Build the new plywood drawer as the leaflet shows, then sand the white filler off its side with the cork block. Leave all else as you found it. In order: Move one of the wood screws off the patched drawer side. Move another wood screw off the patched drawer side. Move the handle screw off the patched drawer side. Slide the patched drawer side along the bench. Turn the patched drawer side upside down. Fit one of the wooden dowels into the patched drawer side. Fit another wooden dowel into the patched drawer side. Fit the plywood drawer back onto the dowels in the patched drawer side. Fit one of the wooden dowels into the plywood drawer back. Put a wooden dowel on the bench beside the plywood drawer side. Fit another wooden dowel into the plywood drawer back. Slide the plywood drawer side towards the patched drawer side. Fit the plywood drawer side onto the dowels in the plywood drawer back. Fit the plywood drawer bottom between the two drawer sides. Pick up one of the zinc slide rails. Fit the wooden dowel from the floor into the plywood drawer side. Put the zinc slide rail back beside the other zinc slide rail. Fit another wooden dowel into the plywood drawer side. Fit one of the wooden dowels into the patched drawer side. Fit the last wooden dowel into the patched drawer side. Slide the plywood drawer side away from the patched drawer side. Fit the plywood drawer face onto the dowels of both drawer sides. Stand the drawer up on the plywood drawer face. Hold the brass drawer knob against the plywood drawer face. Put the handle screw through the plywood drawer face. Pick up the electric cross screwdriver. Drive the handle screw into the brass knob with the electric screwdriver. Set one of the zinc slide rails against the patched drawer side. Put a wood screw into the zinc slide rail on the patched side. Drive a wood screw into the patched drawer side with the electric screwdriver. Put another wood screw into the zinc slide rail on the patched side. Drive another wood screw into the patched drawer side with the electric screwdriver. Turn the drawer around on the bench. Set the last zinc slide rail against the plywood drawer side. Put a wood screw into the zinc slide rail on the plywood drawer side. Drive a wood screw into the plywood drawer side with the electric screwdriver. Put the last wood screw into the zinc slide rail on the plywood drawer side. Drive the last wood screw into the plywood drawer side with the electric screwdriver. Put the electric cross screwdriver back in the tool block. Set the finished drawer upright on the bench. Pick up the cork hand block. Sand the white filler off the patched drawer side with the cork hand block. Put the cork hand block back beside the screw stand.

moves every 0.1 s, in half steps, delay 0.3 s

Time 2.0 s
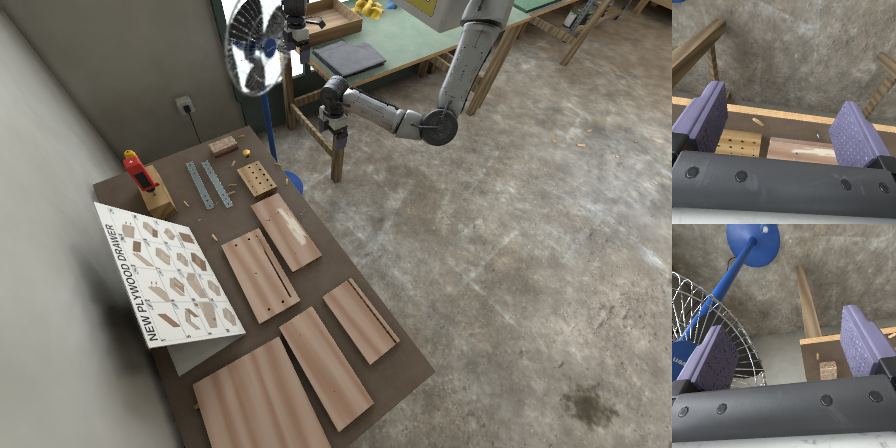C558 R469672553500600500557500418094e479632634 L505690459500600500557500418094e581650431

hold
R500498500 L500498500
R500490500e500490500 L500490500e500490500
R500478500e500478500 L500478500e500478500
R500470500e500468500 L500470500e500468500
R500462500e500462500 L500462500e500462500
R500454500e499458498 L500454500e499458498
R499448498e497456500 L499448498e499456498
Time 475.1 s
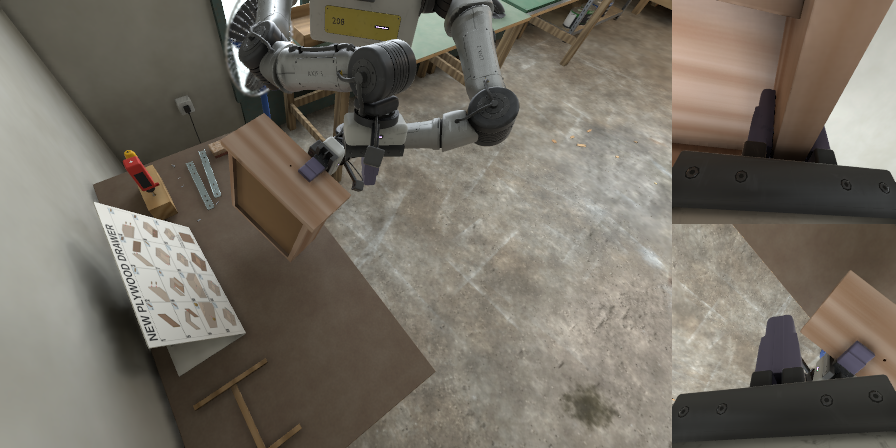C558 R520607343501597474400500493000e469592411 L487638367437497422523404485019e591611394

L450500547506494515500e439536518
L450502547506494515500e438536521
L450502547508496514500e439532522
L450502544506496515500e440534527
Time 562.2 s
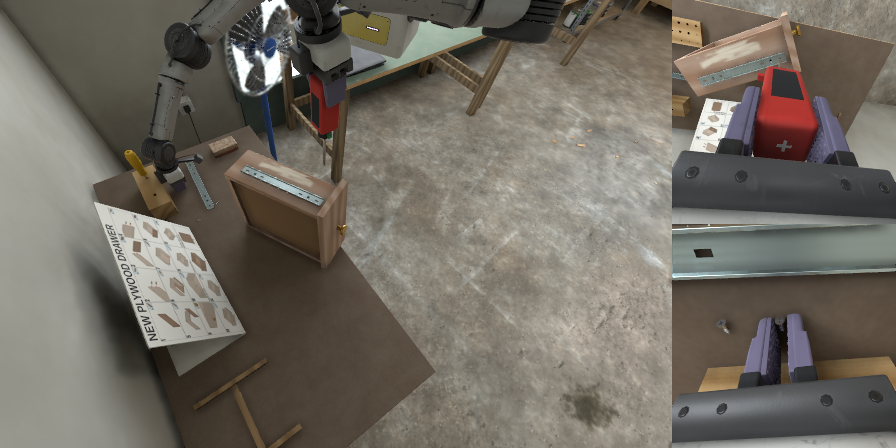C558 R367729428500600499565500424007e394630486 L500586374514599509557499418042e573550383

hold
hold
R500488500 L480500507
R502470499499502498500 L461504514
R510446497500506493500 L436510525499500498500
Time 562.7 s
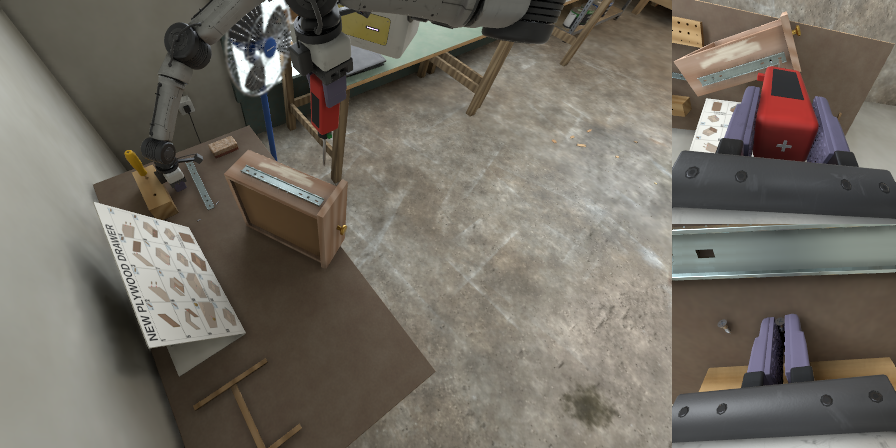C558 R367729428500600500565500424007e394630486 L500586374514599509557499418042e573550383

R529428496501512484500e462452530 L420514529e423498507
R552418494498520474500e463450534 L412514535499500498500e413498514
R567414493500526466500 L412514535499500498500e411502518
R574412496500528463500 L413516534499502498500e412506522
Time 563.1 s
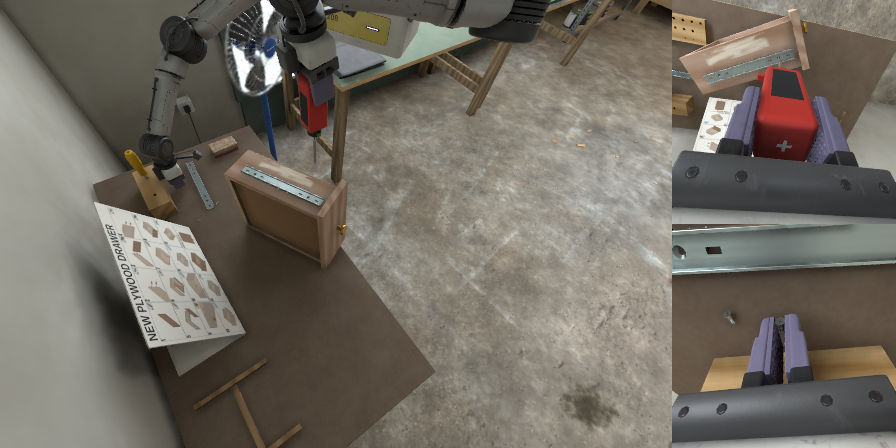C558 R369723428502600500563499423007e390626489 L492587377515598509557499418042e566550383

R576410492499530461500 L414516531499502498500e411506528
R576408492500530460500 L412514532499500498500
R573408491500528460500 L413514534
R573410491499528461500 L421518531497500500500
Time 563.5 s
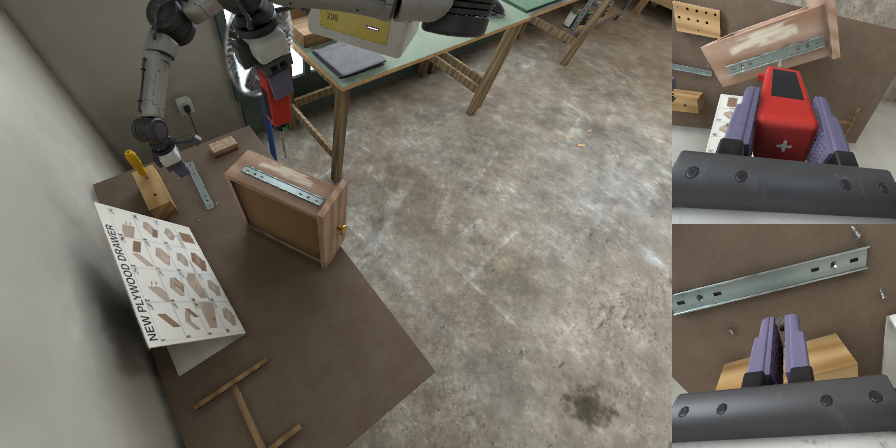C558 R382705427523597497547486413007e383616497 L473591384517598508557497418042e547550387

R576408492499530461500 L433522524
R576408492500530460500 L461526514499500498500
R575408490499530458500e491480532 L484530505
R573410488498530460500e491478529 L497520500
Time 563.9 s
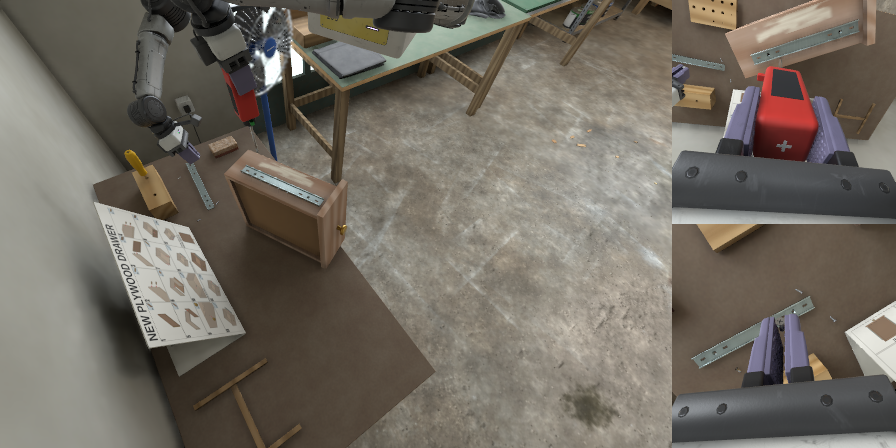C558 R395687426545589490526477406007e380611505 L457594390518598508557496418042e528554394

R572410487499530461500e495488526 L500506500
R569420479499528461500e497494520
R570434471499528461500e500504507
R571450458499530461500e504514492
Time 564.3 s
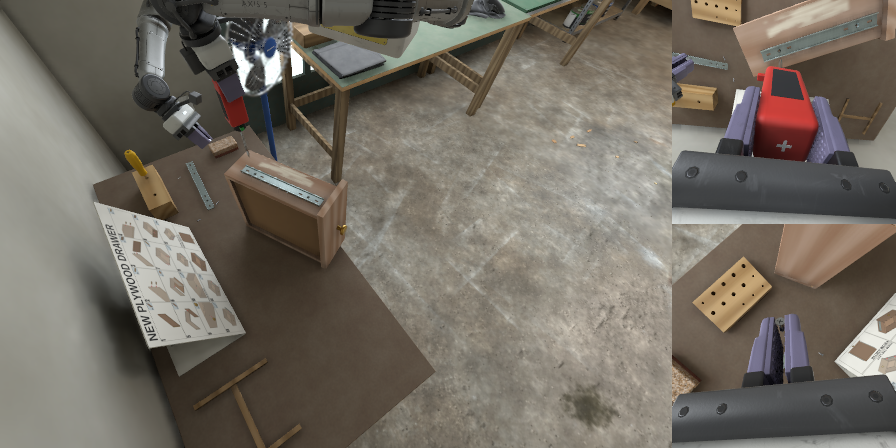C558 R413666424566571475493473404007e377607512 L450600393519598507557495418042e523557397

R569466449499530461500
R569482435499530461500
R569498425499530461500
R567508416500530463500
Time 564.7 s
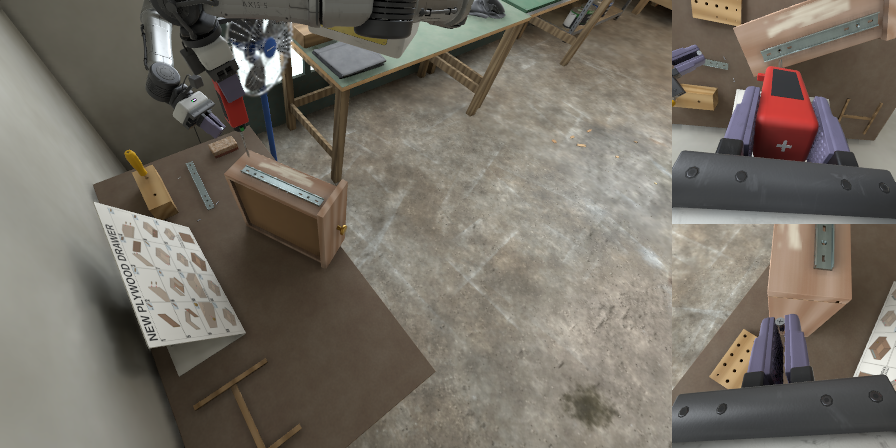C558 R428651418576551460466478409007e377607514 L450600393519598507557495418042e523557397

R564514415498528464500e544582448
R552512429499524471500e545578460
R538512450499518478500
R518506474499510488500
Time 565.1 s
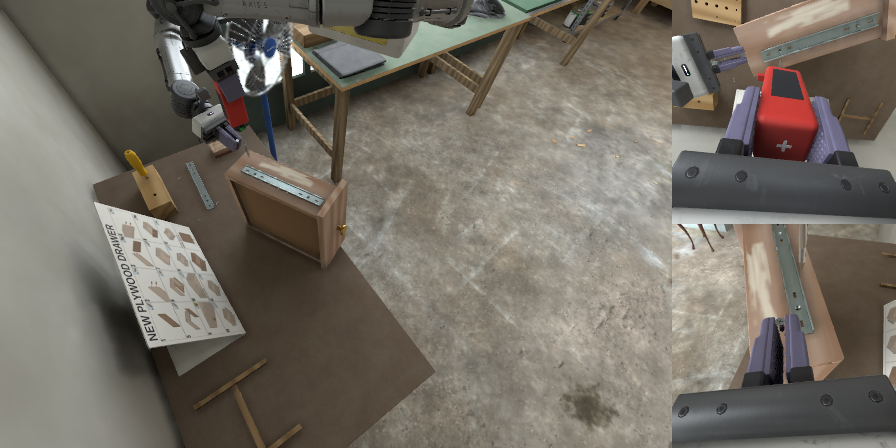C558 R443650402577529443443491419007e382618504 L450600393519598507557495418042e523557397

hold
hold
hold
hold
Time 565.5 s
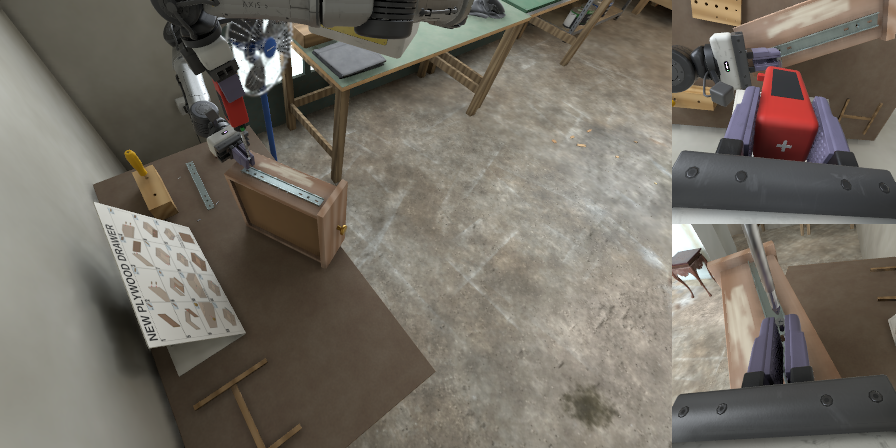C558 R451652391572516433432501427007e390630498 L450600393519598507557495418042e523557397

hold
R499500498 L500498500
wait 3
L498498501498476501500e503492500
L498500501498452501500
L497500500497442502500
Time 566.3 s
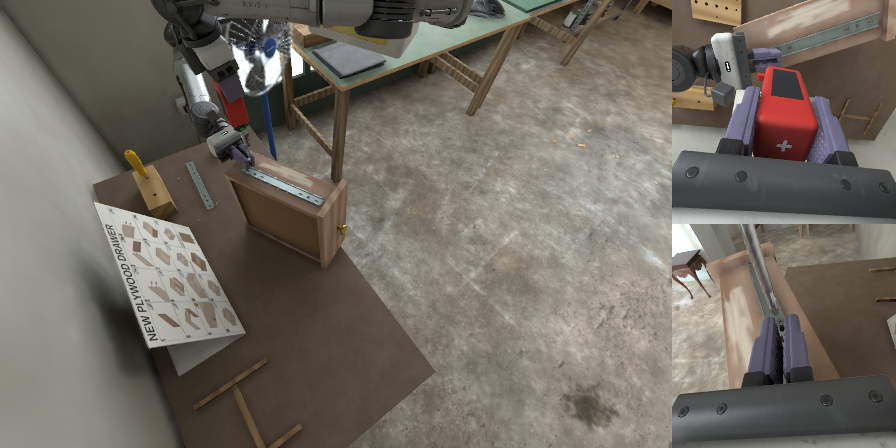C558 R451652391572516433432501427007e390631498 L450600393519598507557495418042e523557397

L497500500497440502500
L496500501497440502500e510490497
L496500501498446501500
L498498501498466501500
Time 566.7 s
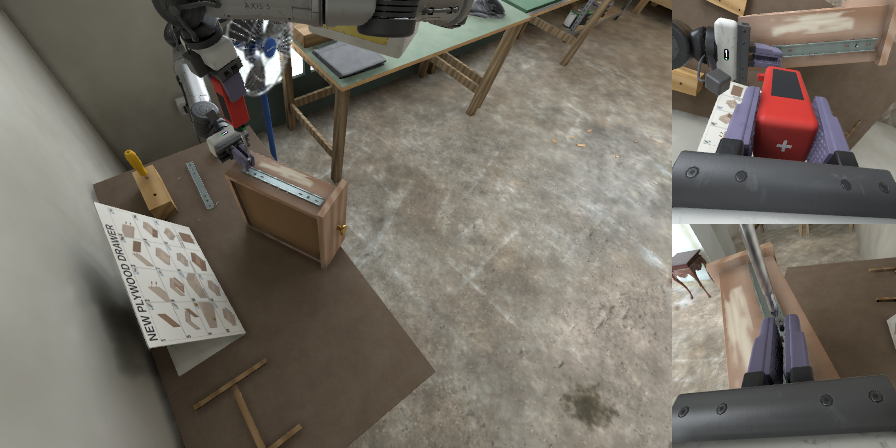C558 R451652391572516433432501427007e390631498 L450601394515598510577495437042e524557396

hold
hold
hold
L499500498500496500500
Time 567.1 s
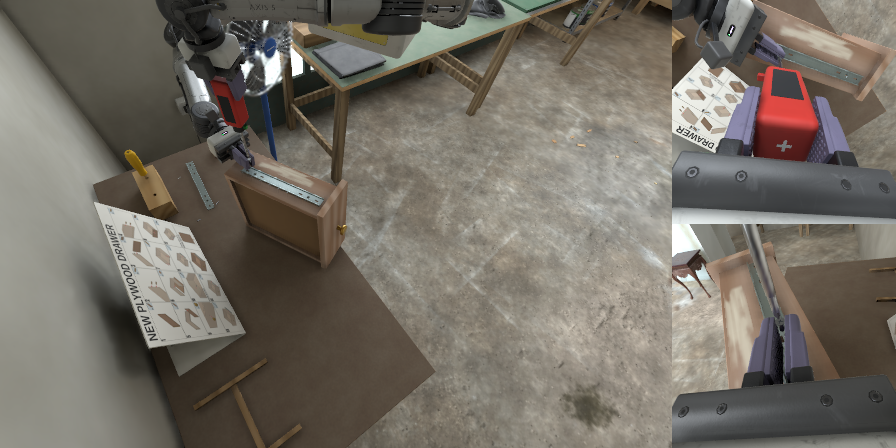C558 R451652391572516433432501427007e390631498 L449601394510599513595495469042e526555395

L497504500500492500500
L497504500499488498500
L500502500499486498500
L500500500498482501500
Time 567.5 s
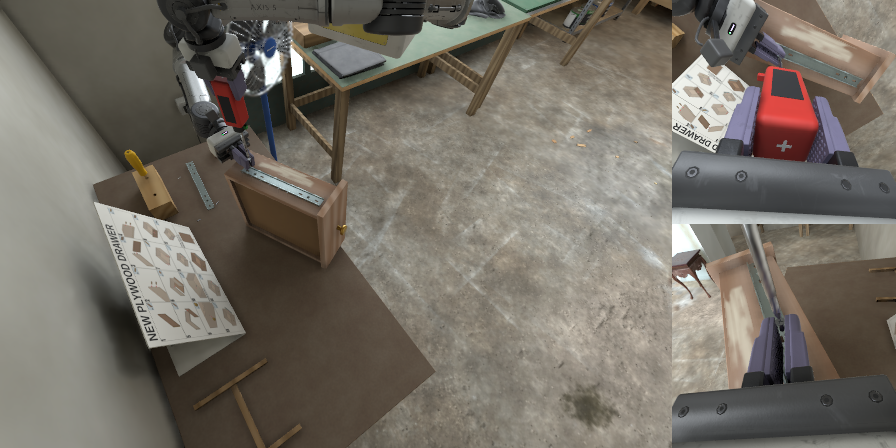C558 R451652391572516433432501427007e390631498 L449601394509599514596495472042e526555395

L500500500498480501500
L499500498499478498500
L499500498500476500500
L500500500498476501500
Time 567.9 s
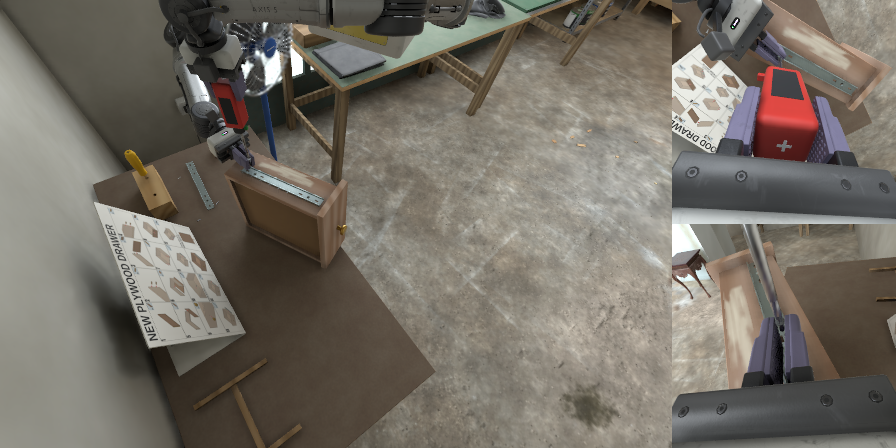C558 R451652391572516433432501427007e390631498 L449602394507599514598495483042e527556395

L500500500497478500500e503490500
hold
L499498498499496498500
hold
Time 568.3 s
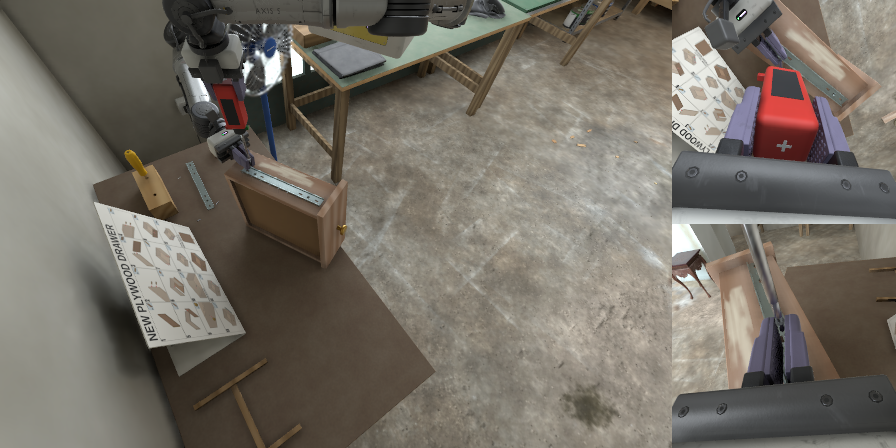C558 R451652391572516433432501427007e390631498 L448602394504599514600496501042e528555394

hold
R500500500500500500513
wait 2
L500498500
hold
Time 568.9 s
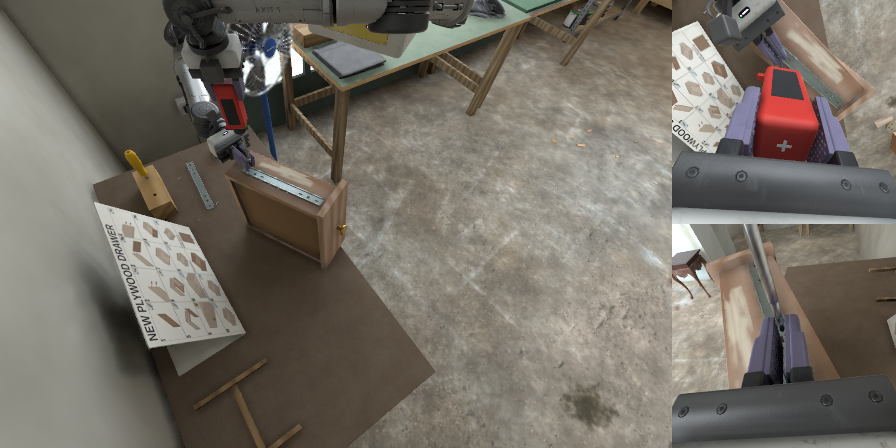C558 R451652391572516433432501427007e390630498 L448602394504599514600495504042e528554394

hold
hold
hold
R487500512500500500520 L500498500
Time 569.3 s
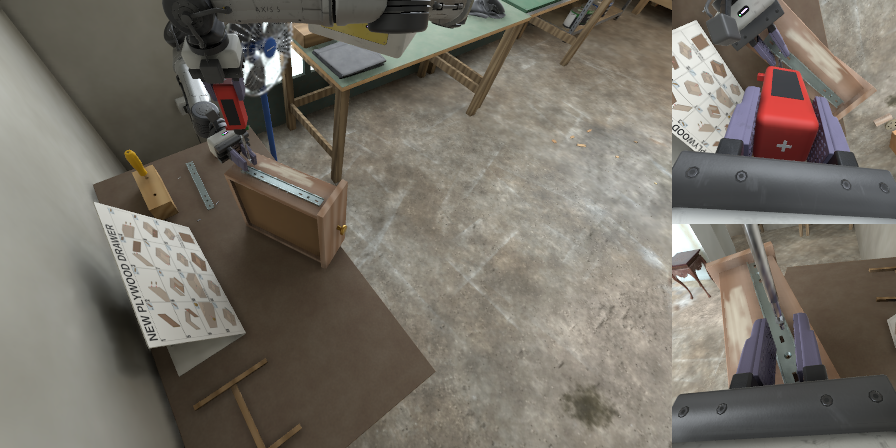C558 R451652391572516433432501427020e390630498 L448603394505599514600495504042e528554394

R473502525 L500500500
R468512531 L501514502501500502500
R473518525 L506528501
R485514513 L507534500
L506534498
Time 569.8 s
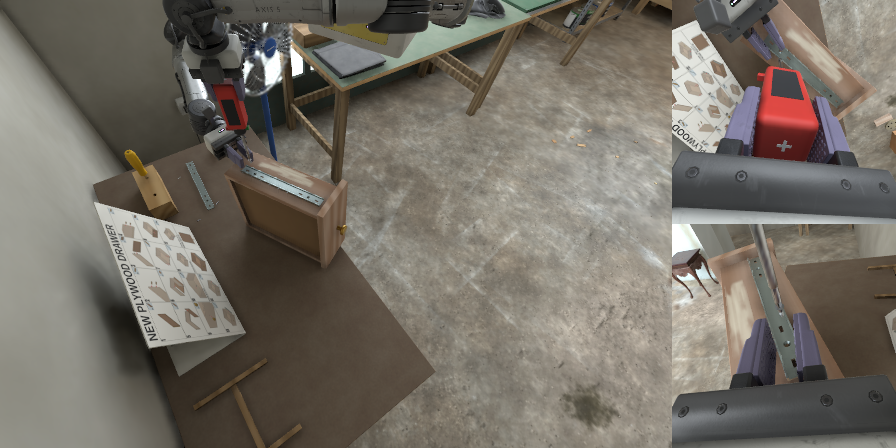C558 R448652393572516433432501427020e389630501 L448603394504599514600495504042e528554394

L504528499501500502500
L502522499
L500510500
hold
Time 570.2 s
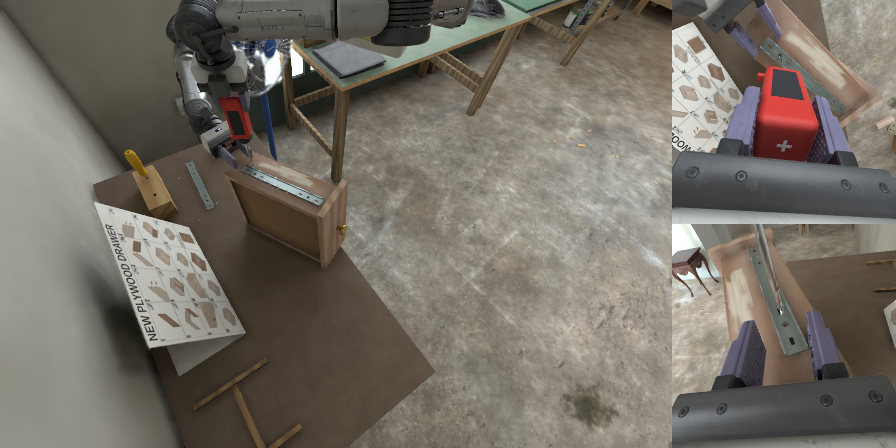C558 R445655397572516433432501427040e389632505 L450611394504599514600496504042e529558392

hold
hold
L499500498
L499504498e497496502
L499506498
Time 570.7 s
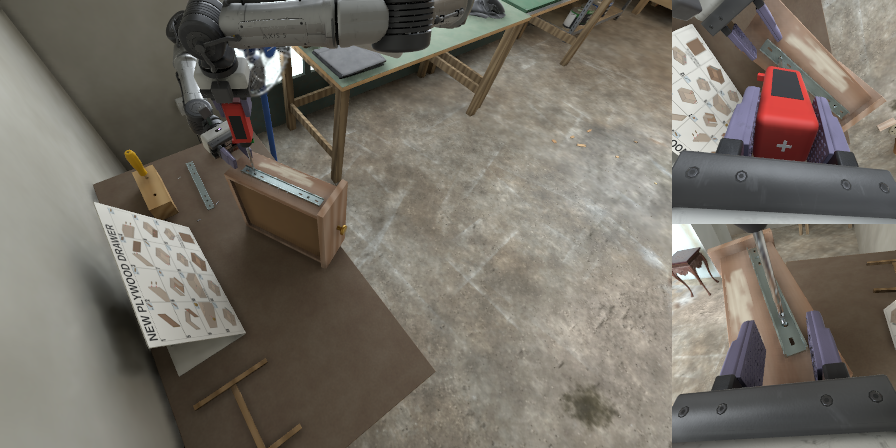C558 R445655397572516433432501427040e389632505 L450613394503599515600496504042e530560391

hold
L502504499
L502504499
hold
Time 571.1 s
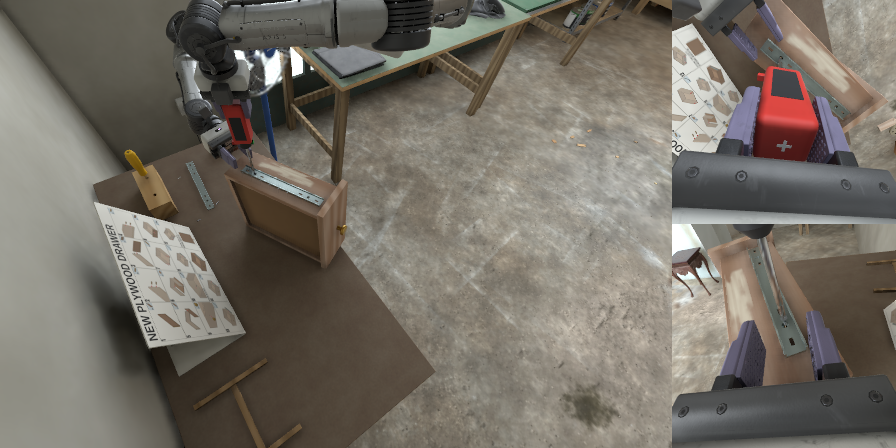C558 R445655397572516433432501427040e389632505 L450614394503599515600496504042e529560392

hold
hold
L500498500502518499500
L500498500502538499500
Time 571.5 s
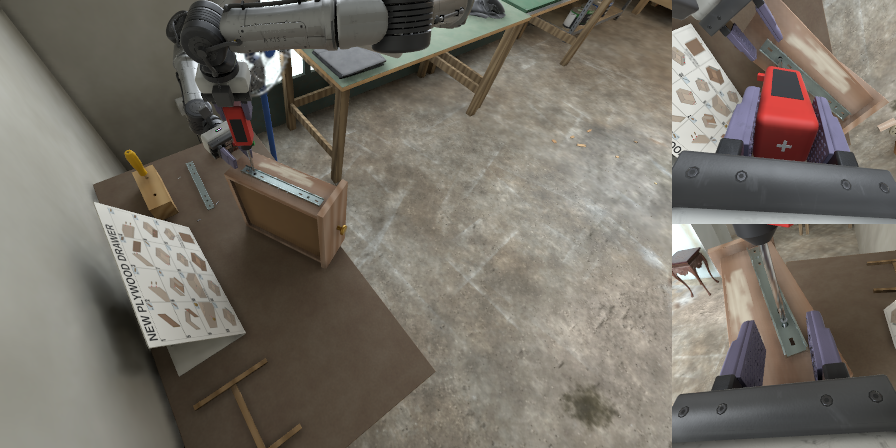C558 R445655397572516433432501427040e389632505 L450615394503599515600496504042e529560391

L500500500502546499500
L502500499502544499500
L502500499502528499500
hold
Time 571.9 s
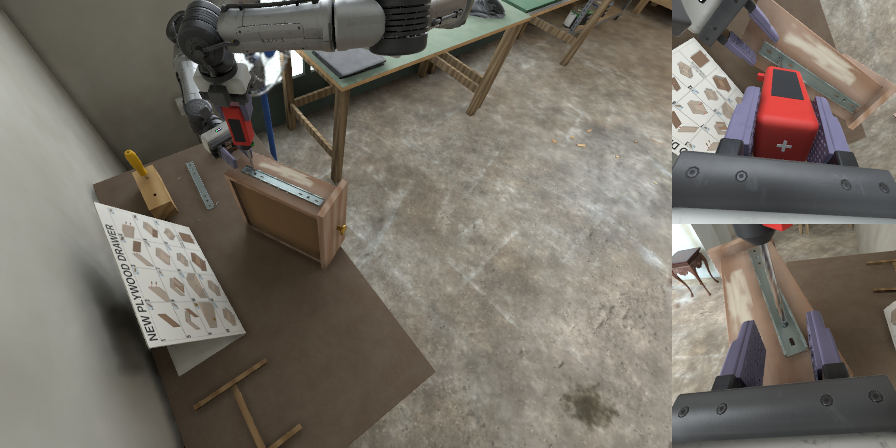C558 R445655397572516433432501427040e389632505 L450615394507599515599496486042e528561392

hold
L502500499502526499500e494498505
L502500499503554498500
L502500499503566498500
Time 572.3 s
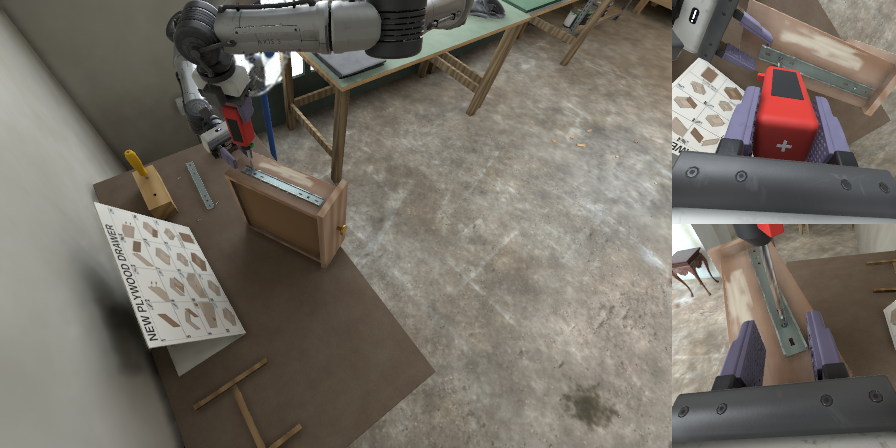C558 R445655397572516433432501427040e389632505 L450615394509598514595495470042e527563392

L500500497502562499500
L500500497502538499500
hold
hold
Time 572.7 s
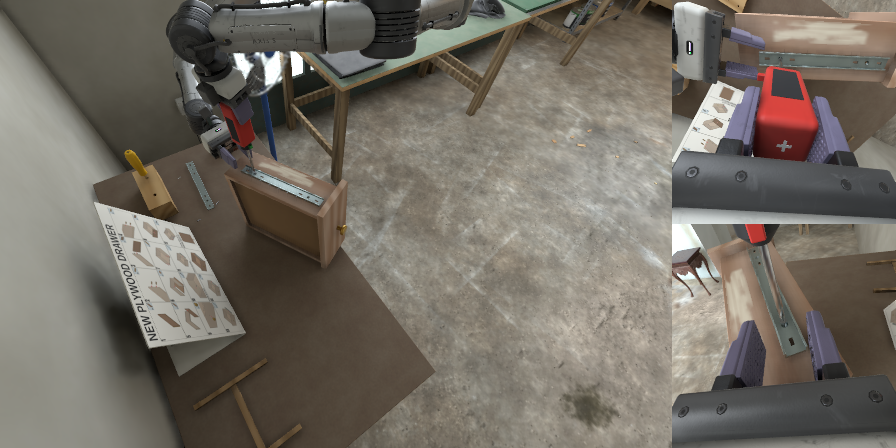C558 R445655397572516433432501427040e389632505 L450615393516598512577495437042e525564393

hold
L500500500500518500500
L499500498500536500500e494498505
L498500497502542499500
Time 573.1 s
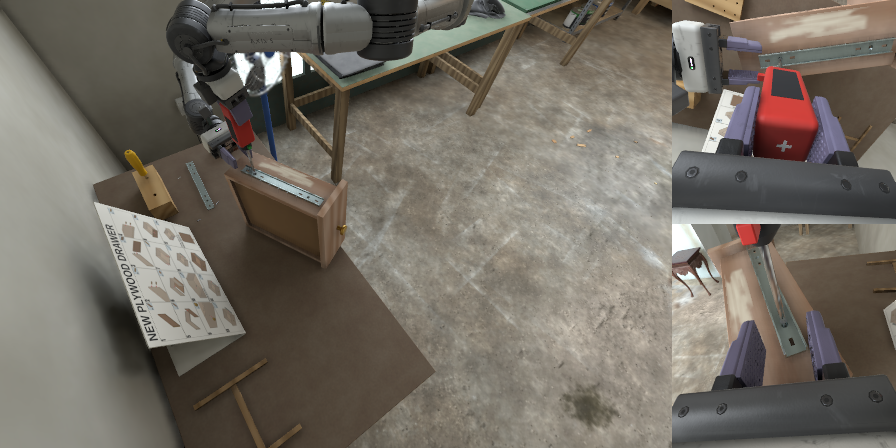C558 R445655397572516433432501427040e389632505 L450615393517598511570495429042e524564394

L499500496502540499500
L500500497500524500500
hold
L499500498498502501500
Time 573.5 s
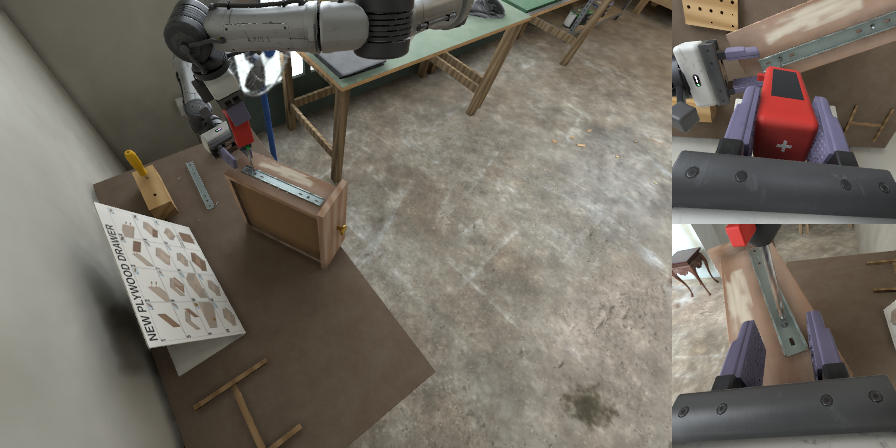C558 R445655397572516433432501427040e389632505 L450615393520598507551496414042e522565395

hold
hold
L499500498498516501500
L498498497500528500500
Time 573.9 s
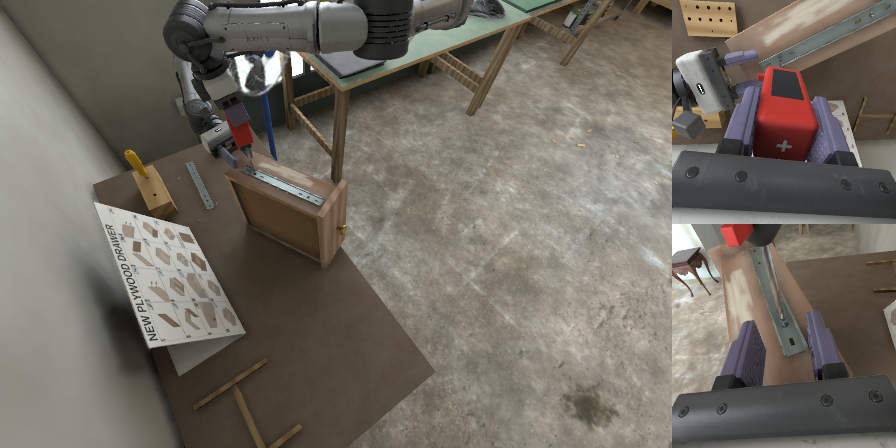C558 R445655397572516433432501427040e389632505 L450615393521598506544496410042e522565395

L498498497500522500500e498494504
hold
hold
L500500500
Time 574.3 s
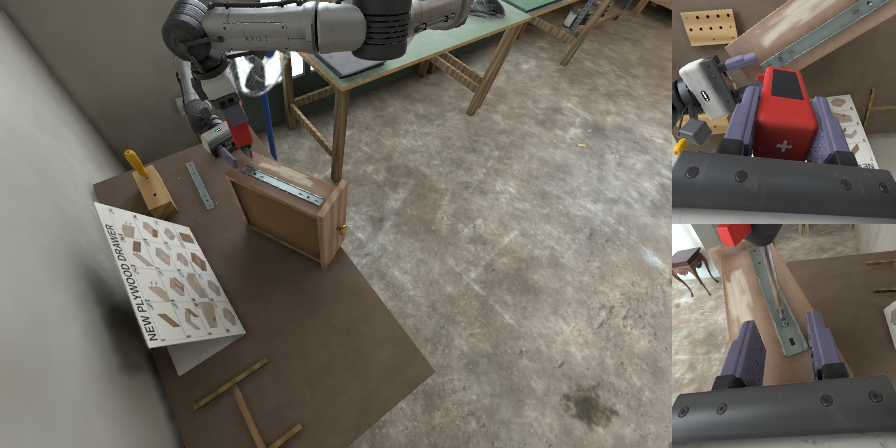C558 R445655397572516433432501427040e389632505 L450615392522597505533497406042e521565395

L503502500
L504504502
hold
L500508500
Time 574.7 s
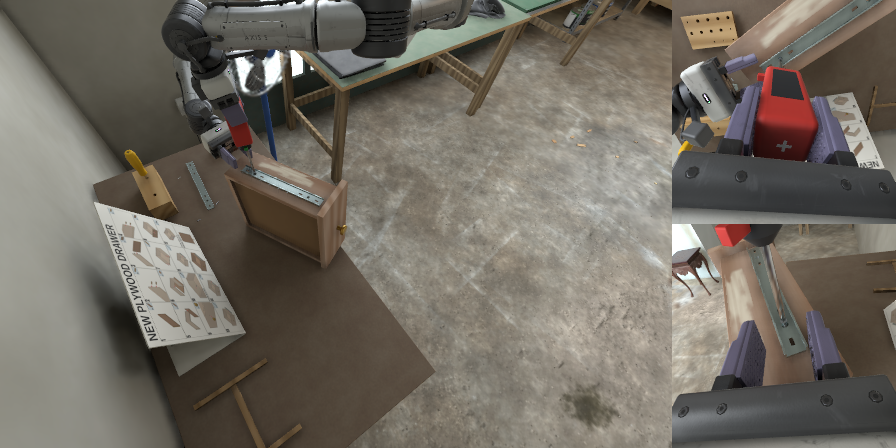C558 R445655397572516433432501427040e389632505 L450615392522597504532497405042e521565395

L500510500
L502512499
L503514500
hold
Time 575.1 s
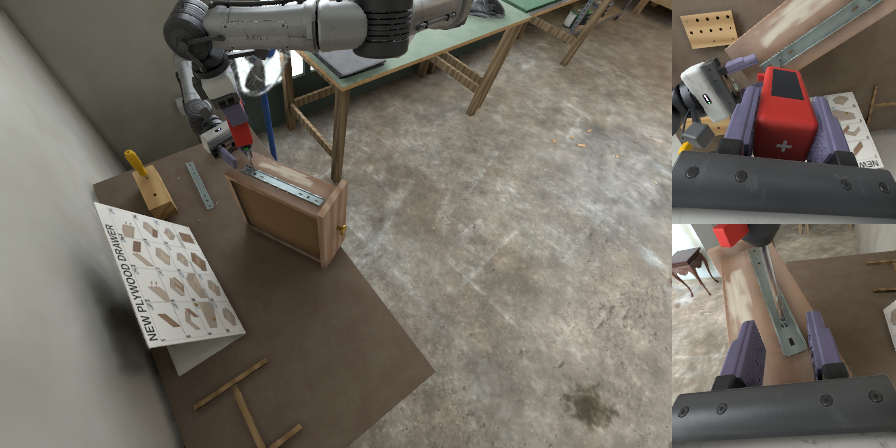C558 R445655397572516433432501427040e389632505 L450615392522598504532497405042e522564395

L503516500498500501500
hold
L502516499
L500516500
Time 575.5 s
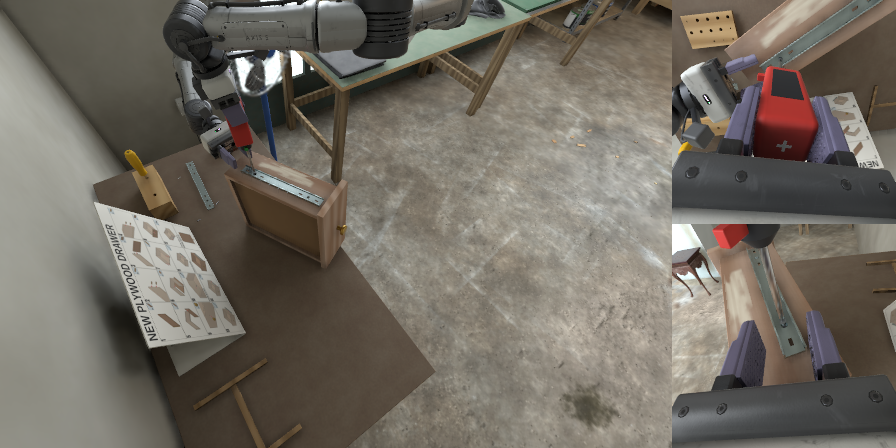C558 R445655397572516433432501427040e389632505 L450615392522598504532497405042e522565395

L501516502
L503516500
L503516500
hold
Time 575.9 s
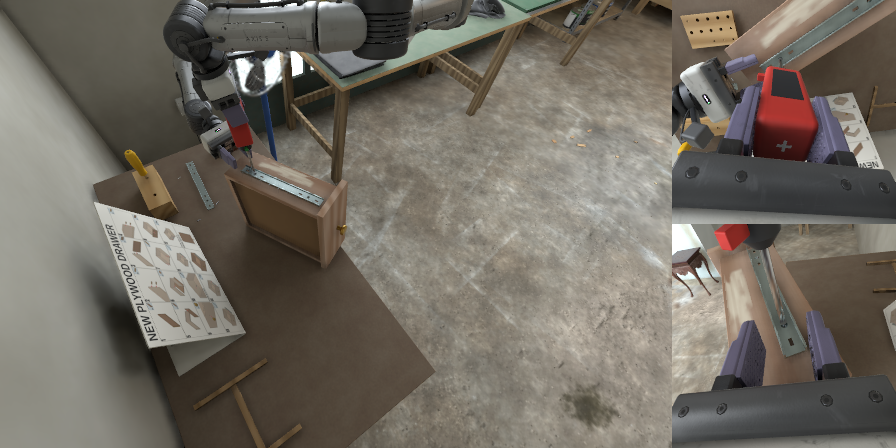C558 R445655397572516433432501427040e389632505 L450615392522598504532497405042e522565395

L500516500
L500516500
L503516500
L503516500
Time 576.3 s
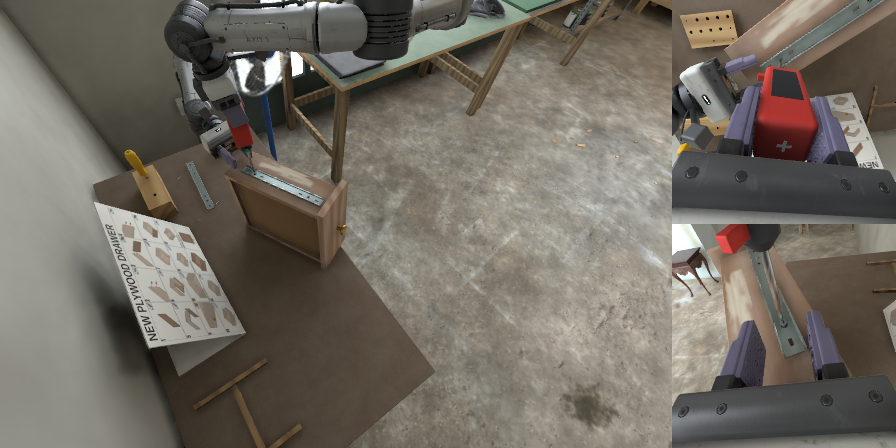C558 R445655397572516433432501427040e389632505 L451616392522598504532497405042e522565395

hold
L500516500
hold
L503516500
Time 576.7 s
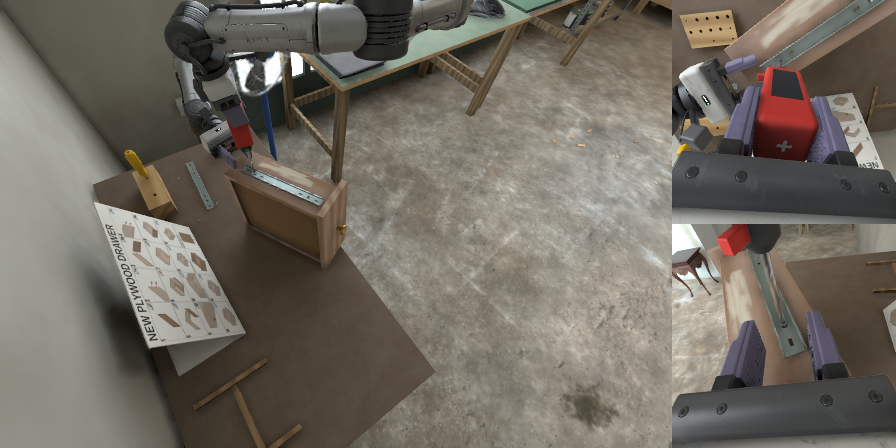C558 R445655397572516433432501427040e389632505 L451616392522598504532497405042e522565395

L503518500
hold
hold
hold
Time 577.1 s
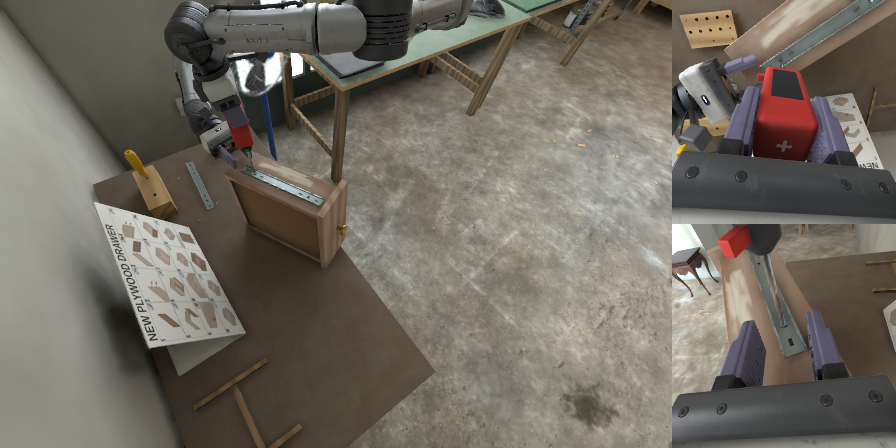C558 R445655397572516433432501427040e389632505 L450616392522598504533497406042e522565395

hold
hold
hold
hold
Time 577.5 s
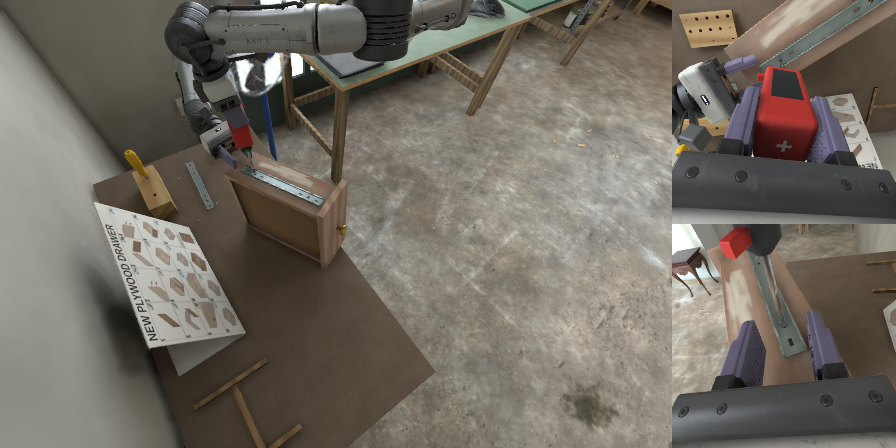C558 R445655397572516433432501427040e389632505 L450616392522598504533497406042e522565395

L503518500
hold
hold
L501520502
